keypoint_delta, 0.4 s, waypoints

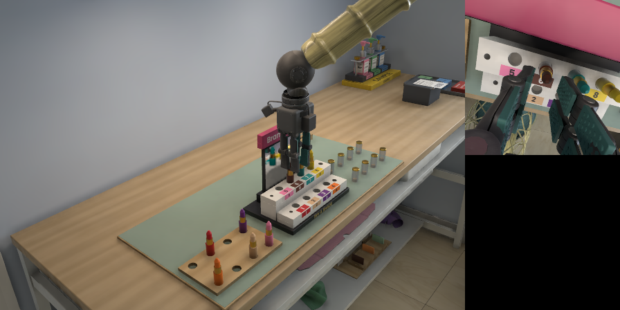R 133 512 996, 1 100 1, 69 -2 72, 30. Base. Camera 1519, -2 44 90, 100 5 0

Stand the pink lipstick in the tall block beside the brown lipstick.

R484462457500501499500501499 B500500500
